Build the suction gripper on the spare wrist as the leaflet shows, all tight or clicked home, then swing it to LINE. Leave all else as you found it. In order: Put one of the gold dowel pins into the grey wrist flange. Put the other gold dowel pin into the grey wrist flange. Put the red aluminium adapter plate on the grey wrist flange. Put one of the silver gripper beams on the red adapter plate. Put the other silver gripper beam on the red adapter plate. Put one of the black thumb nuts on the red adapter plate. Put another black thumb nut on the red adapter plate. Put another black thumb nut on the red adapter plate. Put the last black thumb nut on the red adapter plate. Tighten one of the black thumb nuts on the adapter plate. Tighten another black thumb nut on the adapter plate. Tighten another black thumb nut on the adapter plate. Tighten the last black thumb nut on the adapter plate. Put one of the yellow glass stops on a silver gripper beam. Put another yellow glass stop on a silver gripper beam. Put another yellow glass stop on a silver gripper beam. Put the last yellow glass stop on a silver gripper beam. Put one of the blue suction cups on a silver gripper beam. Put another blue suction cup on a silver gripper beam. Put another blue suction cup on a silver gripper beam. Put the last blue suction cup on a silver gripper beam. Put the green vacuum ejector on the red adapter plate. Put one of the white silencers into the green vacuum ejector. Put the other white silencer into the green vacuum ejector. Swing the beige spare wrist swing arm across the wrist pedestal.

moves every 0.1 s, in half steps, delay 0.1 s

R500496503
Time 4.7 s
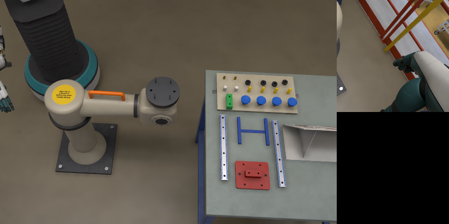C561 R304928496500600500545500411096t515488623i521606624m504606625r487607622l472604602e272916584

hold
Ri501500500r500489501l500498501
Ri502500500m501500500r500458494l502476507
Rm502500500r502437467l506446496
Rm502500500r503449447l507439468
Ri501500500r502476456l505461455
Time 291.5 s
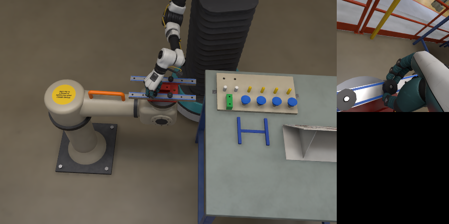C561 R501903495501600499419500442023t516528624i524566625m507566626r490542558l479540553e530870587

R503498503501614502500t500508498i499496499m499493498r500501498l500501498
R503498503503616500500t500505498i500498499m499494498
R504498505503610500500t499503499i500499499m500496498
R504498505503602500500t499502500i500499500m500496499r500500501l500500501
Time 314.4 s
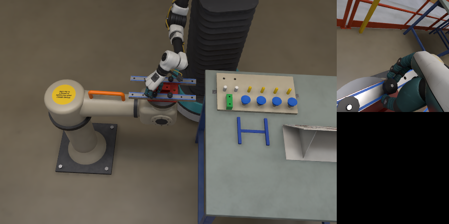C561 R501904495500600501433500425032t516524624i524571626m507571625r490540560l479540554e521870594

R501496502499390498500t500499500r500500504l500500502
R500496503499396498500l500500502
R500494500499398498500t500499500r500500502
R500494500500404497500
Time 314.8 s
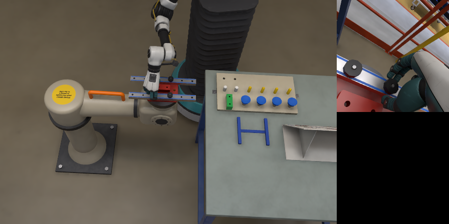C561 R501904495499600500502500400033t515523624i524571626m507571625r490540564l478539558e504862599

R499494498500406497500l500500501
R500496500500408497500
R499496498500408497500l501500501
R500494500502408499500
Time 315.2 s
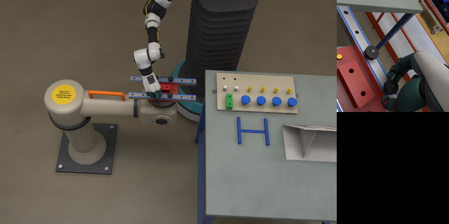C561 R500904495499600500562501421033t515523624i524571626m507571625r490540566l478539559e500854589

R500494500500412500500
R503494500500418500500t500505500i500495500m500495500
R504494502500438500500
R505494503502462499500t500502500i500498500m500499500
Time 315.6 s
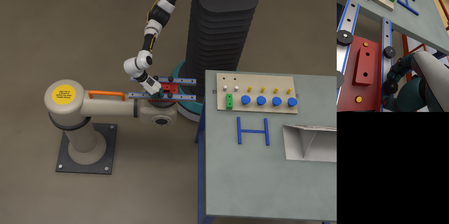C561 R500904495500600499595500468029t515525624i524569626m507568625r490540566l479539559e508847570

R501496504500490500500t500507499i500496499m500497499
R501494504500510500500t501512497i499494498m500495498r500500497l500500497
R501496504500540500500t501515496i499492498m499493498
R501496504500564500500t501513496i499493498r500500497
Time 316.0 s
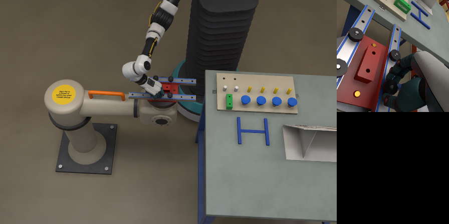C561 R500904495500600500596500472023t515528624i524566625m507566625r490540564l479539558e507848572

R501496504500580500500t501511497r500500497l501500498
R503496503500586500500t501509498i499494499m500495499l501501498
R503496503500590500500r500500497l501501498
R503496503498590501500t502507499i499495499r500500497l500500498
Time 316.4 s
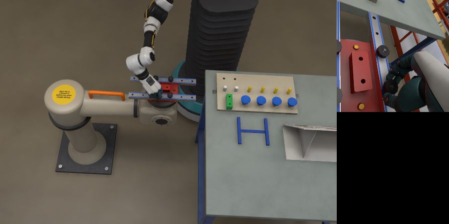C561 R500904495500600501568501427023t514528624i524566625m506566625r490540561l479540555e500855590

R503496503498590501500t502506499i499496499m500497499l500500498
R503496503498592501500t502504499i499497499r500501498l500500498
R503496503498598501500t502502499m500498499l500501499
R503496503498602501500i500498499r499502500l500500501
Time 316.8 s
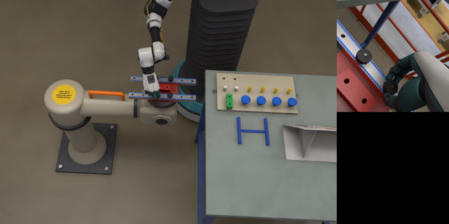C561 R500904495500600500512500401024t514528624i524567626m506567625r491540558l479540552e505862599

R504496502500608500500t502501500m500498499r499501502l500500502
R504498502500612500500t502504499i499495499m500496498
R501498502501614502500t502509498i499492498m500493497r500501500l500501500
R501498502503614503500t501511497m500492497r500501498l500501498
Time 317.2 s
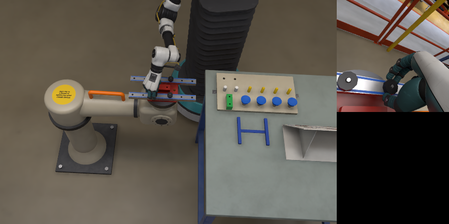C561 R501904495501600499442500418024t516528624i524567625m506567625r490542560l479540554e522870593

R503496503503616503500i499492498
R503496503501616502500m500494498r500501497l500500498
R503496503501616502500
R503496503501612502500
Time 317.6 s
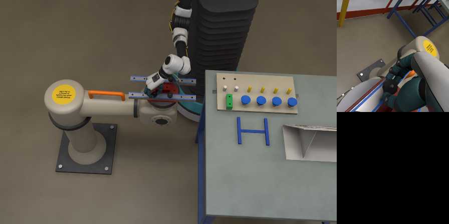C561 R501904494501600499401501483022t516529624i524566625m506566625r490543557l478541552e537866577

R504496502503606500500
R503496503503598500500
R504494505501572502500
R504494505501536502500
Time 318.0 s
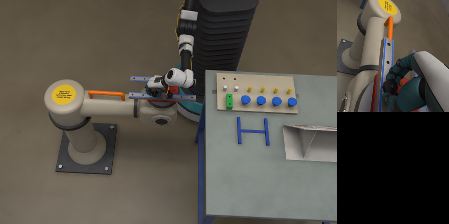C561 R500904494500600500414500551022t516528624i524566625m506566625r490543556l478541551e542852559

Rt500509498i498494499
hold
hold
R503496503500496500500t500506499i499495499m500497499
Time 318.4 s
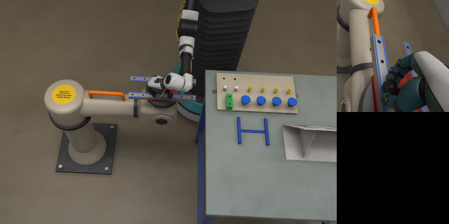C561 R500904494500600500419500559023t516528624i524566626m506565625r490543556l478541551e542850558

R503496503500486500500t500502500i500499500m500499500
R503496503500458500500t500499500i500501500m500502500
R503496503499426498500t500497500i500504500m500504500
R503496503499406498500
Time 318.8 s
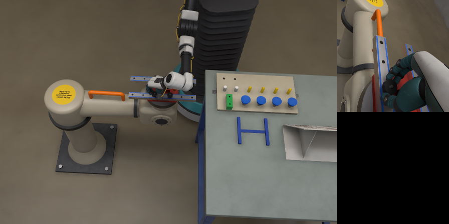C561 R501904495500600500410500544025t517527624i524568626m506567625r490543556l478541551e541858565

R503496503498396501500
R500498503498390501500t499499500i500502500m500501500r500499502l500500502
R500498503498388501500t499499500m500501500r500497503
R500496503498388501500r500497503
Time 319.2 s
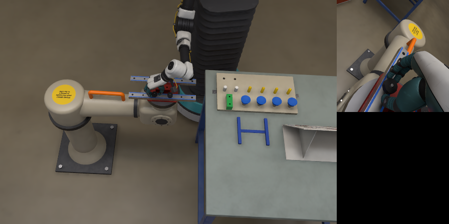C561 R501904495500600500404500473031t516524624i524571626m506570625r490542557l478541552e533869583

R503494503498388501500t499499500r500497504l501498503
R501494502500390500500t499499500r500500506l501499503
R501496502499390498500r500501504
R501496502499390498500m500501500r500501503l500500502
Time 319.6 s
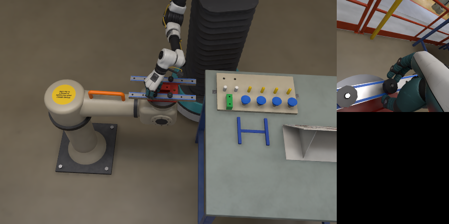C561 R501904495499600501449500414033t515523624i524572626m506570625r490540563l478540556e517869596

R501496502499394498500t500499500r500500502
R500494500500398497500r500500502l500500502
R498496501500404497500
R499494498499406498500
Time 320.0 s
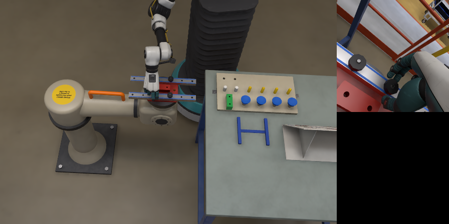C561 R501904495499600500519501402034t515523624i524572626m506571625r490540566l478540558e502859597

R500496500499408498500l501500501
R499494498502408499500
R500494500502410499500l500499501
R502494499502414499500l500499501
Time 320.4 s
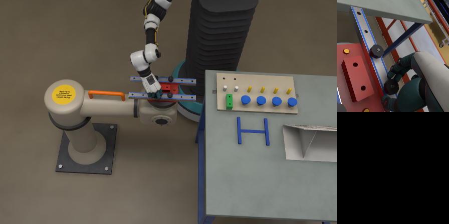C561 R500904495499600500573501432034t515523624i524572626m506571625r490540566l479540559e502853584

R503494500500418500500t500504500i500494499m500496500
R504494502500438500500
R505494503500462500500t500504500m500496500
R504496505502488499500i500499500m500499500
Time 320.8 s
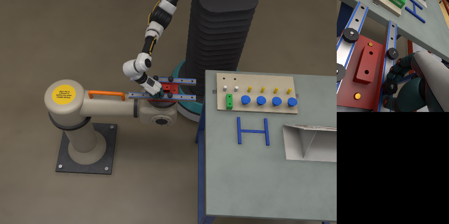C561 R500904494500600499597500474027t515525624i524567625m506568625r490540566l479539560e509846569

R501494504500508500500t501512497i499495499m500496498r500500498l500500498
R501496504500536500500t501514496m500495498r500500497l501500497
R501496504500562500500t501509498i499497499m500497499
R501496504500578500500t501509498i499496499r500500497l501501497
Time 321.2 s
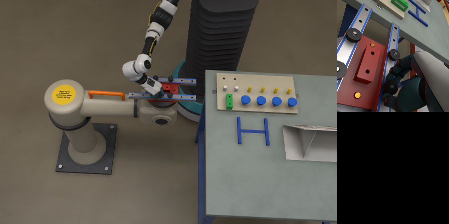C561 R500904495500600500593500463023t515528624i523566625m507567624r490540564l479539557e505850576

R503496503500586500500t501510498i499495499m499496499r500500497
R503496503500588500500t502511497i499494498m499494498l500500498
R504496502497590500500t502512497i499493498r500500497l500500498
R504496502498590501500t502514496i499491498m500492498l500500498
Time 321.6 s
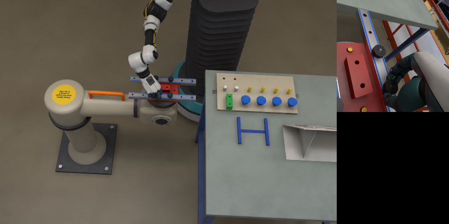C561 R500904495500600501557501418023t514528624i523566625m506567624r490540561l479540555e500856593

R504496502498590501500r500501497l500501498
R503496503500594500500t503513497l500501498
R503496503500602500500t503511497i500494498m500494498r500501498
R503496503501606502500t503509498m500495498r500501498l500501499
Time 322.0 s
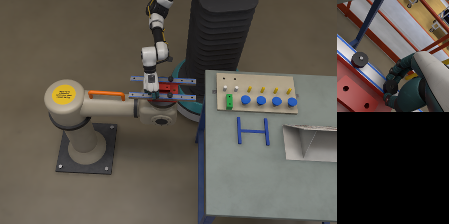C561 R501904495501600500497500400022t514529624i523565625m506567625r490541558l479541552e508865599

R503498503500612503500t502507499i499495499m500496499l500501499
R501498502500614503500t502505499i499496499r499501499
R503496503501616502500i499495499r499502499
R503498503503614500500t501504499i499496499m499496499
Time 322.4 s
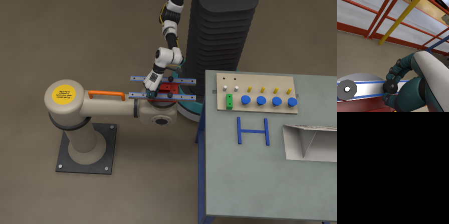C561 R501904495501600499429500429023t515528624i524566625m507567625r490542556l478542551e527871590

R504498502503616500500r500501501
R503498503504614502500t500503499l501500501
R503496503504612502500m500497499r500499502l501499502
R503496503503608500500t501505499
